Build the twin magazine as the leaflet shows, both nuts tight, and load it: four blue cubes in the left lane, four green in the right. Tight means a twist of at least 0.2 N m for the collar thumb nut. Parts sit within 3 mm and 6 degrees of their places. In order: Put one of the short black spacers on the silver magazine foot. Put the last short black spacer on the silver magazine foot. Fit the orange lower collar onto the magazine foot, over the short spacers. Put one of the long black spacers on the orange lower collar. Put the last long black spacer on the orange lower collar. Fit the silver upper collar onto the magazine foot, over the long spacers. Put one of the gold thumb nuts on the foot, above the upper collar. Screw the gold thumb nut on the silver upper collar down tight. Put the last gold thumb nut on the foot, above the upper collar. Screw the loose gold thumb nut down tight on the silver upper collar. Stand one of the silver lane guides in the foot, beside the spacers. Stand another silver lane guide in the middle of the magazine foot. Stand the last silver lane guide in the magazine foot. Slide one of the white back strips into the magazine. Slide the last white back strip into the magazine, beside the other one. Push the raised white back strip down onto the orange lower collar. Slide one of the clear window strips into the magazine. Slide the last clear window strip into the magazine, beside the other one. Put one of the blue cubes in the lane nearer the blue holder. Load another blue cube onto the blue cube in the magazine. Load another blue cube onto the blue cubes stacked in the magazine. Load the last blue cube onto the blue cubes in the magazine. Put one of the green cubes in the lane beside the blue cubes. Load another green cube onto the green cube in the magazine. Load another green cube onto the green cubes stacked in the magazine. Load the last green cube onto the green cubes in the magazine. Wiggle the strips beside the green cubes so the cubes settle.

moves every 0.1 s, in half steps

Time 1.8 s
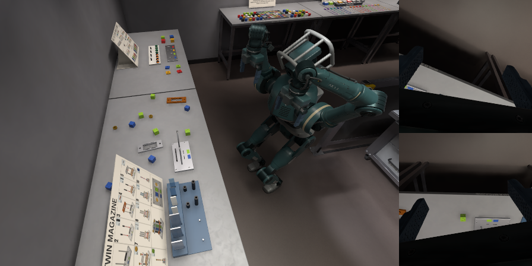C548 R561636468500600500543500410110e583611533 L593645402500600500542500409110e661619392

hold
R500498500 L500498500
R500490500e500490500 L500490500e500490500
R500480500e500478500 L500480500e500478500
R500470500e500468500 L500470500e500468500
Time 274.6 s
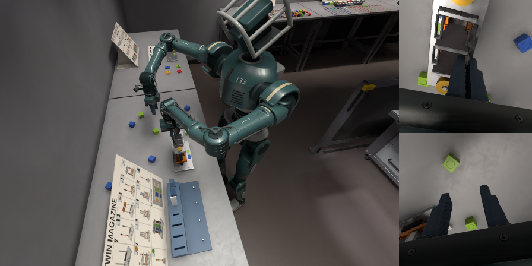C548 R432688463501600500508499600040e453618532 L464691413500600500402500482003e513630355

L500506500504500505500
L501506502494500505500
L501506502489500499500
L501506502488502492500
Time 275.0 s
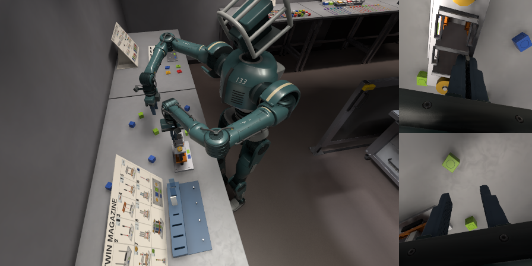C548 R432688463501600500508499600040e453618532 L464691413498600499402497482003e512630355

L500506500497500490500
L500506500506500492500
L500506500507500499500
L501506502504500505500
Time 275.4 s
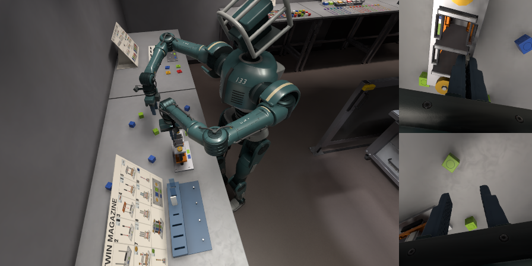C548 R432688463501600500508499600040e453618532 L464691413501600499402501483003e512631356

hold
hold
hold
L500500500500500500500
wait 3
L500502500500500500523
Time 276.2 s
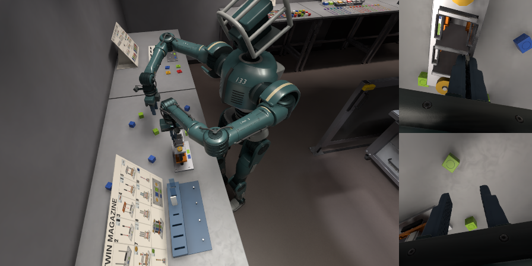C548 R432688463501600500508499600040e453618532 L464691413500600499402500483003e512631355

L500504500
L500506500502500499500
hold
hold
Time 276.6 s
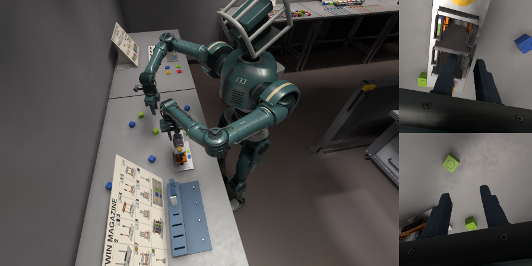C548 R432688463501600500508499600040e453618532 L464692413500600500402500483026e512631355

hold
L500494500
L500478500
L494464489500494500500
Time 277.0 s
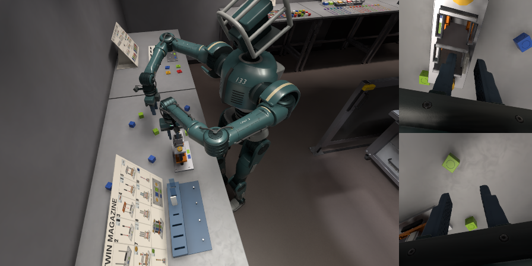C548 R432688463501600500508499600040e453618532 L464689413500600500402500482026e512630355

L478462461500478500500
L462470432500462500500
L452488413499452498500
L452504405499446498500
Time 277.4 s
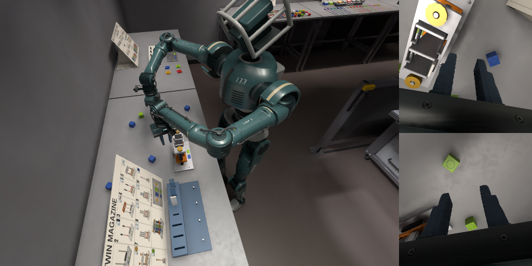C548 R432688463501600500508499600040e453618532 L456684397501600500411501454026e514627352

L459512397499440498500e513500481
L471512392500438500500
L485512391500436500500
L501514388499434498500
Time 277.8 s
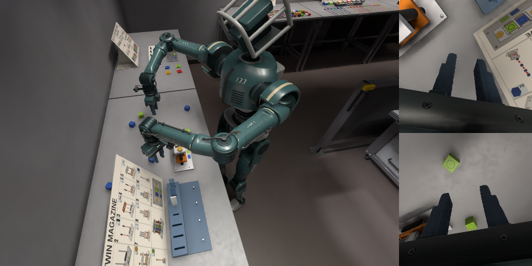C548 R432688463501600500508499600040e453618532 L450687374502600500442501419026e518628347

L515512389499434498500
L530510395499436498500e547502453
L544510396499438498500e556498449
L552512403500442500500e559500449
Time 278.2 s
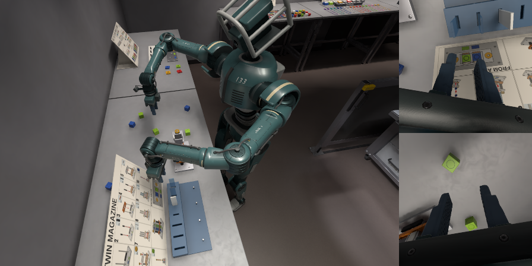C548 R432688463501600500508499600040e453618532 L457689351503600501486501401026e528629337

L557514409500446500500
L553514425499454498500
L538518448499468498500
L521518472500482500500
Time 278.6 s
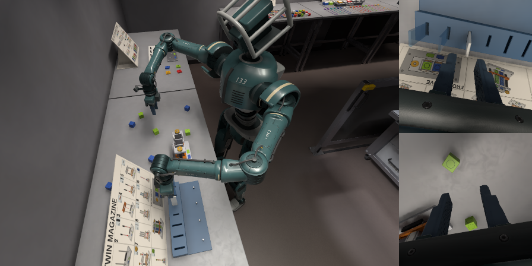C548 R432688463501600500508499600040e453618532 L467693337502600502516501401026e539631329

L510512490
hold
hold
L502518499
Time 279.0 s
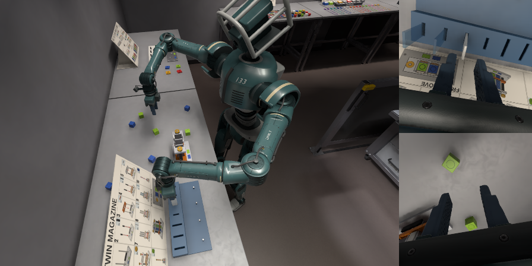C548 R432688463501600500508499600040e453618532 L468694337502600502517501402026e541631328

L502536499498502501500
L502546499
L502542499
L500526500
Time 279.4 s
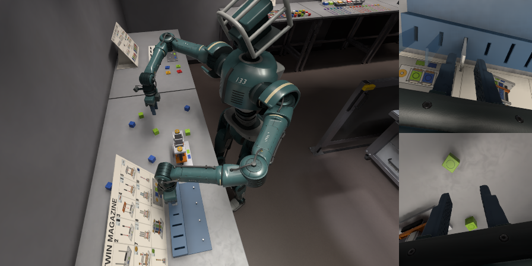C548 R432688463501600500508499600040e453618532 L468703336502600501517501401026e541635329

hold
hold
hold
L502500499500500500474
hold
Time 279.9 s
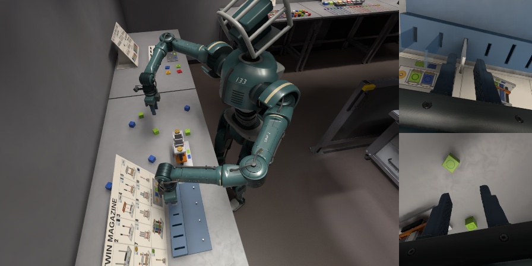C548 R432688463501600500508499600040e453618532 L468703336502600501517501401020e541636329

L500500500
hold
hold
hold
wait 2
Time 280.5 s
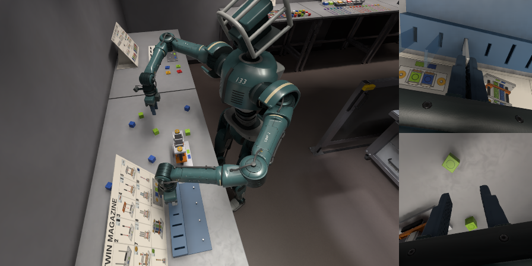C548 R432688463501600500508499600040e453618532 L468703336502600501517501401003e541636329

L500480500
L500458500e503472495
L500434500
L500420503500502500500
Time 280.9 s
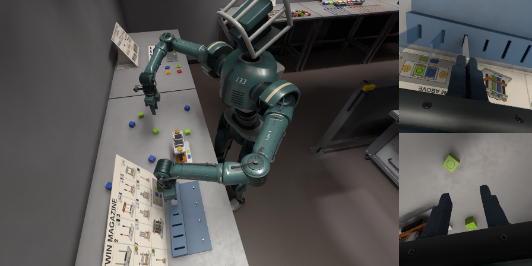C548 R432688463501600500508499600040e453618532 L468695336502600501516501401003e542631328

L499412508500506500500
L500412518500510500500
L500414531500520500500
L498416545500530500500
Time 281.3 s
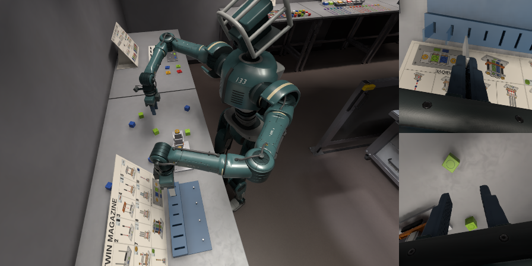C548 R432688463501600500508499600040e453618532 L468676340501600501508501400003e542624327

L497424565502542499500e482460512
L495438579500552500500
L495456595500562500500
L496472605500568500500
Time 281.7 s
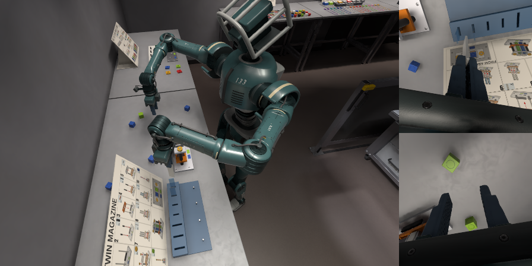C548 R432688463501600500508499600040e453618532 L468662357501600500470500404003e537617331

L495486610500572500500
L494494612500574500500
L494500612500574500500e452496539
L496502612501574502500e452496542
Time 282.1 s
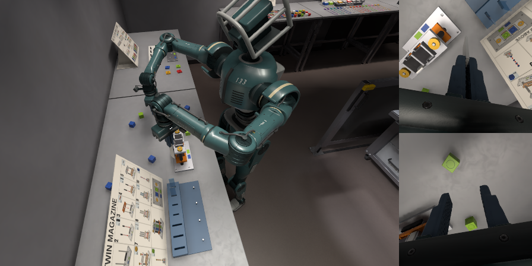C548 R432688463501600501508499600040e453618532 L467660381501600499424500434003e527616338

L495502608501572502500e454498545
L496506602501566502500e454498551
L497512575500548500500e467506538
L497514547500530500500e479508525
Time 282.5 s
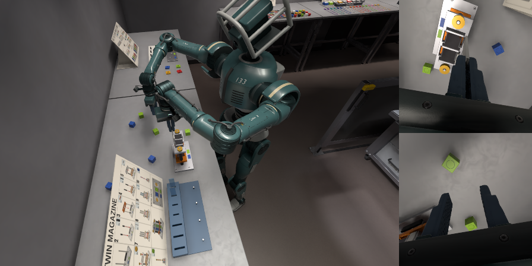C548 R432688463501600500508499600040e453618532 L466662401500600498403500476003e518616348

L499512521502516499500
hold
hold
hold
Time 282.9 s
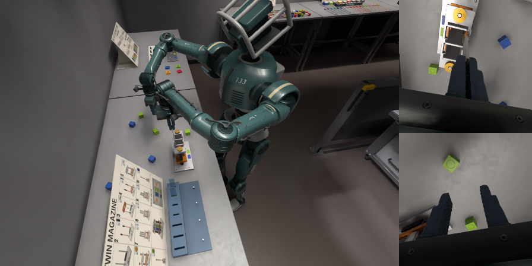C548 R432688463501600500508499600040e453618532 L466663404500600499401500483003e516617350

hold
L500504500
L500508500
L500510500498500501500
L500512500
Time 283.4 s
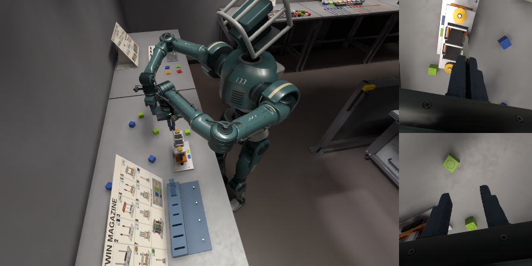C548 R432688463501600500508499600040e453618532 L466665404500600499401500483003e516617350

L500512500
L500510500
L500510500
L500512500
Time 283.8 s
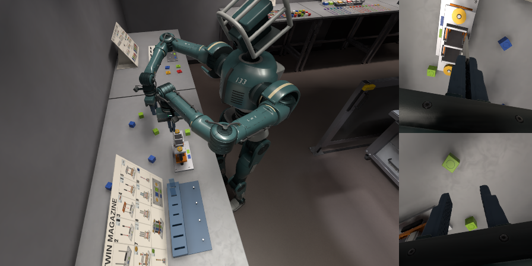C548 R432688463501600500508499600040e453618532 L466667404500600498401500483003e516619349

L500512500498500501500
L500512497
L500510497
L500510500
